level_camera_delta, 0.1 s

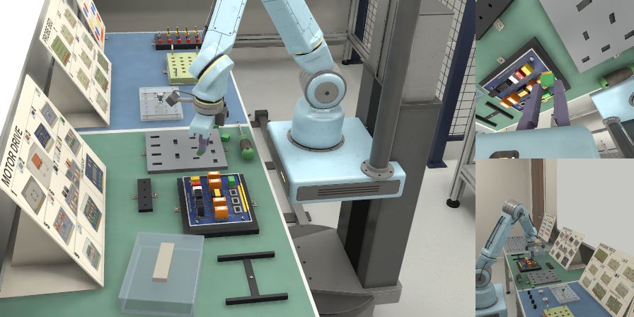R -51 741 1215, -6 100 2, 21 -1 98, 20. Base. Camera 852, 2 54 84, 100 -4 0

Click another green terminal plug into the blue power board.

R529500463496481463480
